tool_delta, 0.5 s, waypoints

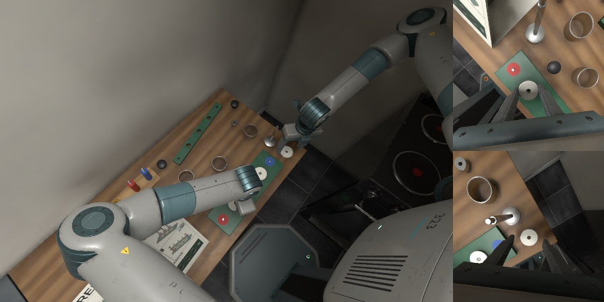R 307 829 398, 0 100 0, 99 0 16, 77. L 82 816 170, 0 100 0, -33 0 94, 52. Base. Camera 876, 5 91 41, 100 -6 0

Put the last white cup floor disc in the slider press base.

R500501520500500500501 L500500511500500500490 B500500500
